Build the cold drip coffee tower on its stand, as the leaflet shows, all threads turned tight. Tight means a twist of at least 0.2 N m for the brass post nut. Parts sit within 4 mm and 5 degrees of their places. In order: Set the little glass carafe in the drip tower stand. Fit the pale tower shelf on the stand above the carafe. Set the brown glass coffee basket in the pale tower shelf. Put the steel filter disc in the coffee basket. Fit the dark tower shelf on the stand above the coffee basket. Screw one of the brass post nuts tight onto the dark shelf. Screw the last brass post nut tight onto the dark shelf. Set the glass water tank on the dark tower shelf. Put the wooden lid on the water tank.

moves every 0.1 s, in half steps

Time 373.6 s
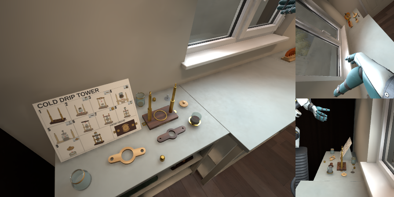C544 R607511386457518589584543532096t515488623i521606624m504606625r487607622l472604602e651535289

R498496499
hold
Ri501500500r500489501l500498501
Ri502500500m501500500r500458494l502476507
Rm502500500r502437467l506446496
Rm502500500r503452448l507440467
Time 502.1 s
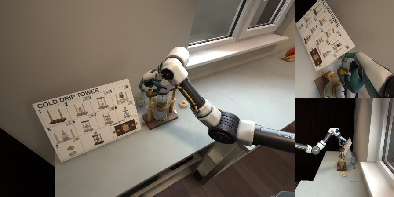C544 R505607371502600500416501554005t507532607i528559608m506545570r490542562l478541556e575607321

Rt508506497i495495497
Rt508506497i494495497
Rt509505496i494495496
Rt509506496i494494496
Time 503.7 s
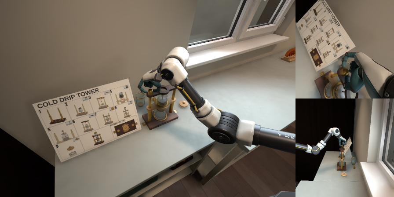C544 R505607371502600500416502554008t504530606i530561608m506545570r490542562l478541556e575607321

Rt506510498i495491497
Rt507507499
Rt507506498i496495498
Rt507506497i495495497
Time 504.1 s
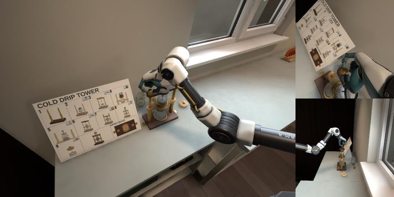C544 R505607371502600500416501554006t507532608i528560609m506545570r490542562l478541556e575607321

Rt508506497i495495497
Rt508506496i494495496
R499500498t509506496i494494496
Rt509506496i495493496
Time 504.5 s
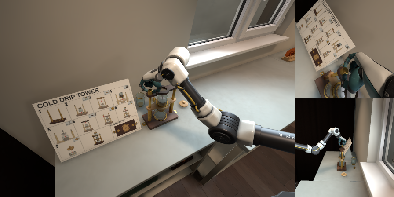C544 R505607371502600500416501554009t514531608i522564609m506545570r490542562l478541556e575607321

Rt507506496i496492496
Rt506507496
Rt502499499i498500500
Rt502498499i500503500
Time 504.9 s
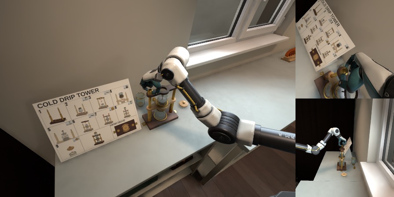C544 R505607371502600500416501554011t519528607i517564609m506545570r490542562l478541556e575607321

Rt501497499i499505500
Rt498498499i502503499
Rt492500500i507501500
Rt487502500i512497500
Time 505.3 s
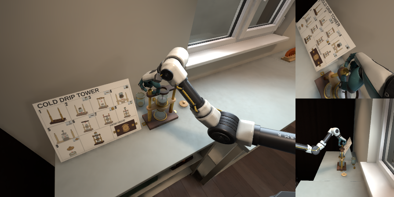C544 R505608371502600500416502554015t514526607i522568608m506545570r490542562l478541556e575608321

Rt487503500i511496500
Rt493505500i506495500
Rt500507499i499493499
Rt505509498i495491497
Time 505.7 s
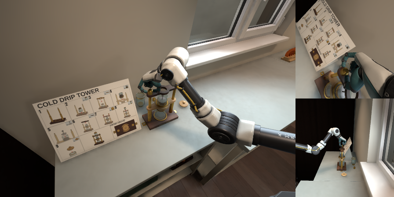C544 R505608371502600500416502554006t505531607i529560608m506545570r490542562l478541556e575607321

Rt506510498i495491497
Rt506507498i496494498
Rt507506497i496495497
Rt508506497i495495497
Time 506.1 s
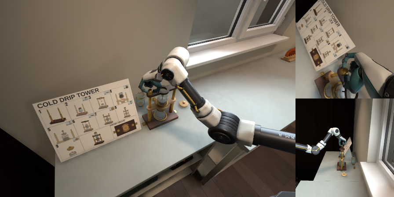C544 R505607371502600500416501554006t508532608i528560609m506545570r490542562l478541556e575607321

Rt509506496i495495496
Rt509506496i494494496
Rt509506496i494493496
Rt508506496i495492496
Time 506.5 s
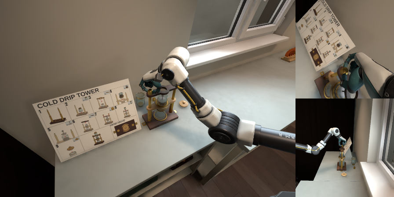C544 R505607371502600500416501554009t516530608i521564609m506545570r490542562l478541556e575608321

hold
Rt504507496
Rt501498499i499502500
Rt501497499i499505500
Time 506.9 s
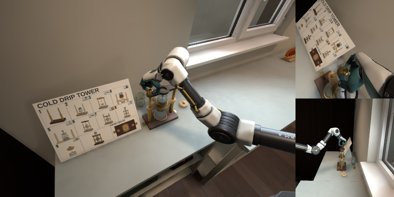C544 R505608371502600500416501554012t519528607i518565609m506545570r490542562l478541556e575608321

Rt500497499
Rt495499500i505502500
Rt488501500i510498499
Rt486503500i513496499
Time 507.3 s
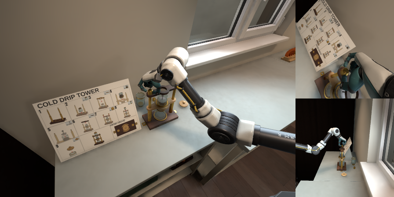C544 R505608371502600500416502554014t511526607i525567608m506545570r490542562l478541556e575607321

Rt490504500i508495500
Rt498506499i502494499
Rt504508499i497491498
Rt506510498i494491497
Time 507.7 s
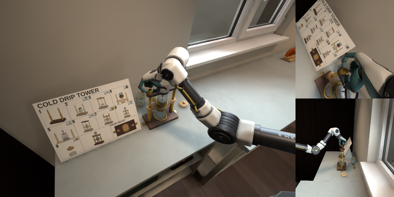C544 R505608371502600500416502554005t506532607i529559607m506545570r490542562l478541556e575608321

Rt507507498
hold
Rt507506497i495495497
Rt508506497
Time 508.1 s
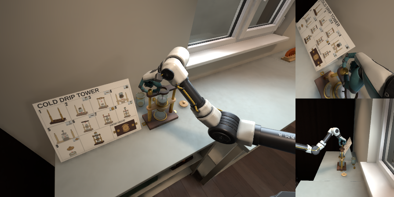C544 R505607371502600500416501554006t508532608i527561609m506545570r490542562l478541556e575607321

Rt508505496i494494496
Rt509506496i495494496
Rt509506496i495493496
Ri496492496
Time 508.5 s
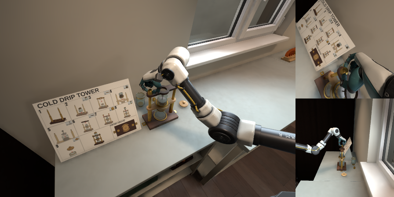C544 R505607371502600500416501554010t516530607i520565609m506545570r490542562l478541556e575607321

Rt506507496
Rt502498499i498500499
Rt502497499i500503499
Rt501497500i500504500
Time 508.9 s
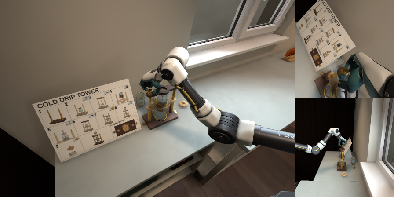C544 R505608371502600500416502554014t520527606i517566608m506545570r490542562l478541556e575607321

Rt497498500i503503500
Rt490500500i508500500
Rt486502500i512497500
Rt487504500i510496500
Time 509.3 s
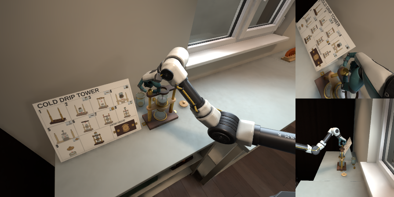C544 R505608371502600500416502554013t508527607i528566609m506545570r490542562l478541556e575607321

Rt494505500i504494500
Rt502507499i499492498
Rt506509498i495491497
Rt507508498i495493497
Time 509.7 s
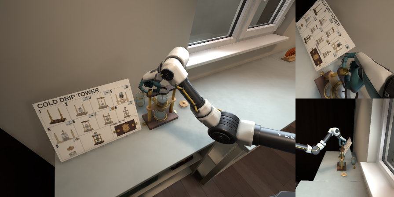C544 R505608371502600500416502554005t506532607i529559608m506545570r490542562l478541556e575608321

Rt507506498
hold
Rt508506497i495495497
Rt509505497i494495497
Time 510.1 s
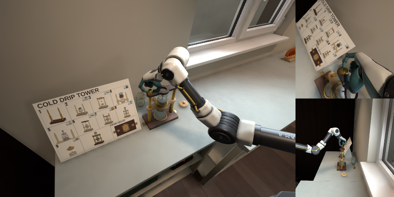C544 R505607371502600500416501554007t509532608i527561609m506545570r490542562l478541556e575607321

Rt509505496i493495496
Rt509506496i494493496
Rt508506495i496492496
Rt507507496
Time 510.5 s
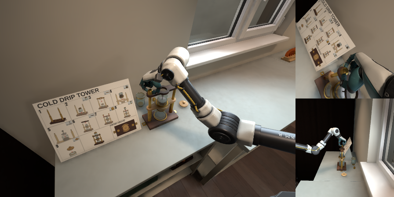C544 R505608371502600500416501554010t516530608i519564609m506545570r490542562l478541556e575608321

Rt504499499i499499500
Rt503498499i499502500
Rt502497499i498505500
Rt499498499i500504499
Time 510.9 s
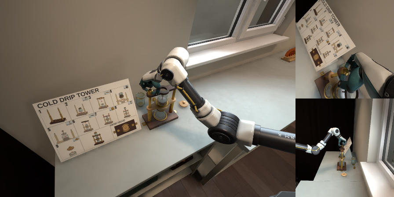C544 R505608371502600500416501554015t520526607i517567609m506545570r490542562l478541556e575608321

Rt493499500i506502500
Rt487501500i511498500
Rt486503500i512495500
Rt492504500i507494500
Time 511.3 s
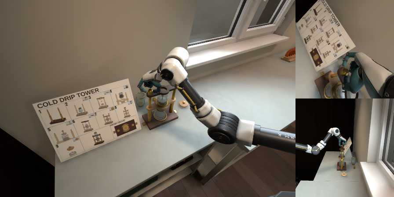C544 R505608371502600500416502554012t505528607i530565609m506545570r490542562l478541556e575607321

Rt499507499i501493499
Rt505509498i496491497
Rt506510498i494491497
Rt507507499i496495498
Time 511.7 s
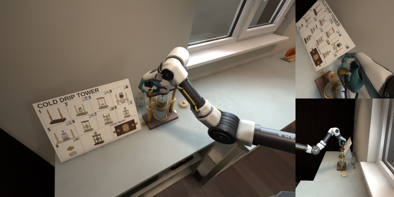C544 R505608371502600500416501554005t506532607i529559608m506545570r490542562l478541556e575608321

Rt507506498
Rt508506497i496495497
Rt508506496i494495496
Rt509505496
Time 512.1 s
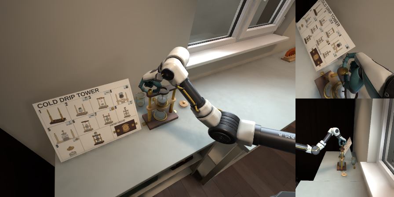C544 R505607371502600500416501554007t508532608i525562609m506545570r490542562l478541556e575607321

Rt510505496i494494496
Rt511506496i495493496
Rt510506496i496492496
hold
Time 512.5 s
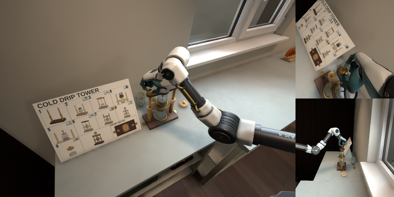C544 R506607372502600500416501554009t514530607i519564609m506545570r490542562l478541556e575607322

Rt505504497i499494497
Rt505500499i499500499
Rt505497500i499504500
Rt504496500i499504500
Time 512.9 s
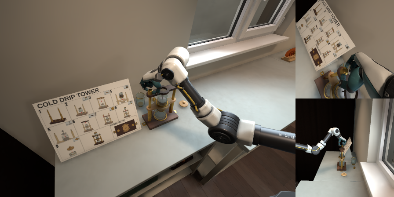C544 R505608371502600500416501554013t519527607i517566609m506545570r490542562l478541556e575607321

Ri500503500
Rt499499500
hold
Rt501500500
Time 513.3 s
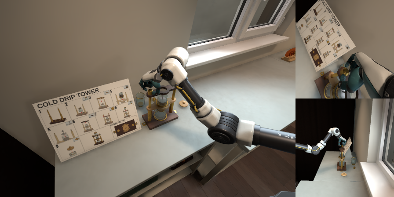C544 R505608371502600500416502554016t519526607i517569609m506545570r490542562l478541556e575607321

Rt500499500m500499502r500500501
Rt498499499i500501499m500499504r500498503l500500502
Rm500499504r500498503
R501498498r500500502l500499501
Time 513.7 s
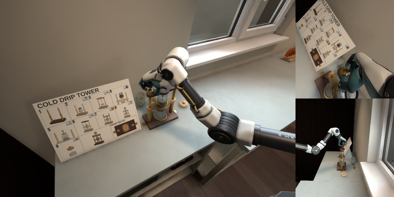C544 R505608371502600500416502554017t518525606i517569608m506544573r490540565l478541558e575607321

R504498499r500500501l500499501
R504500501t500505500i500495500l501498502
hold
Ri500495500
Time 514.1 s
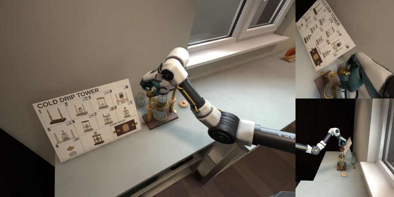C544 R505608371502600500416502554012t517528606i517565608m506543574r490540566l479539560e575608322

Rt500497500i501495500
Rt500500499i501498499
Rt501508497i502492496m500500498r500500498l500500498
Rt501515494i502487492m500500497r500500497
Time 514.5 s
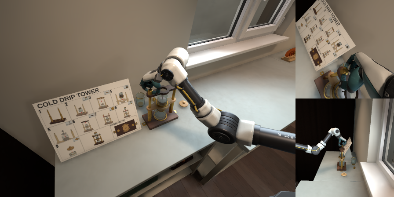C544 R505608372502600500416502554011t517527606i518563607m506543573r490540566l479539559e575608322

Rt501517493i502485492m500500497r500500497l501500497
Rt502517493i503483492m500500497r500500497
Rt502518492i503483491m500500497r500500497l501501497
Rm500500497r500500497
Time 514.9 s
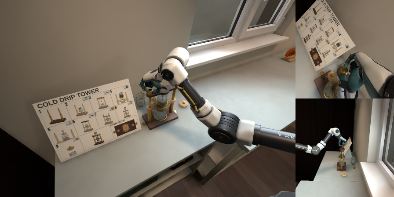C544 R506608372502600500416501555009t517529606i524563608m506544569r490540561l479539555e575608322

Rm500500497r500500497l500500498
Rm500500497r500500497l500500498
hold
R498496492500508500500t506517491m500500497r500501498l500501498
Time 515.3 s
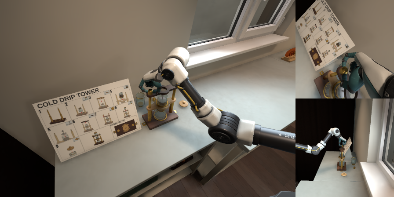C544 R506608372502600500416502555007t514530607i529561608m506544565r491540558l479540553e576608322

R498498492500518500500t507516491i492484489m500501498
R496498493502526499500
R496498493502528499500t508516491i494482488m500501499r499501499l500501499
R497498497502528499500
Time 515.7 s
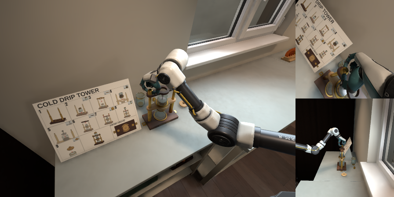C544 R506608371502600501426501568009t516530607i521564609m506545563r490541557l479541551e574608319

R499498496501528502500i500482489r499501499l500501499
R499498496500520500500
Rt507517490i503483490r500502499
hold
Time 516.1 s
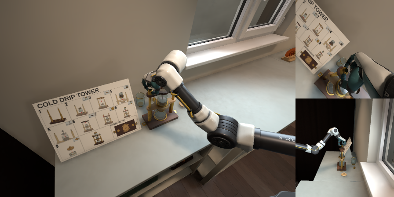C544 R506608372502600501434501575010t519529607i521563608m506545563r490543556l478542551e572608317

R498498494500502500500
Ri498482489
hold
R493498492500502500500
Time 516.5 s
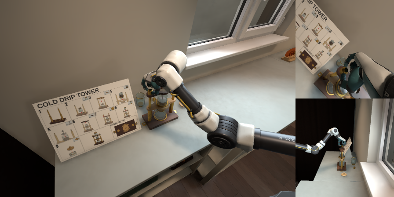C544 R506608372502600501435501576010t518529607i521563608m506545563r490543556l478542551e572608317

R493498492500508500500
R493498492500514500500
R491498492500518500500
R493498492500516500500
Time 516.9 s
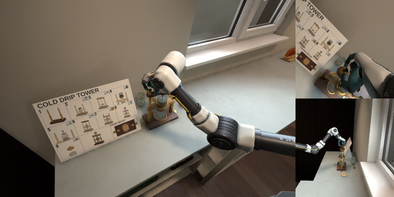C544 R506608371502600501442501581010t517529607i521563608m506545563r490543556l478542551e571607316

R494498493500510500500
R494498493
hold
hold
R501496498500500500500t508518491
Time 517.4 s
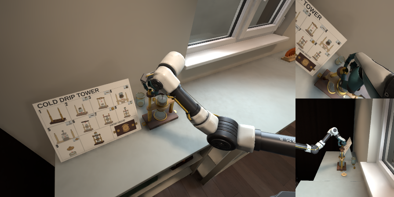C544 R506608371502600501444500583010t517529607i521563608m506545563r490543556l478542551e571607315

hold
hold
R499496496
R501496498500500500500
hold
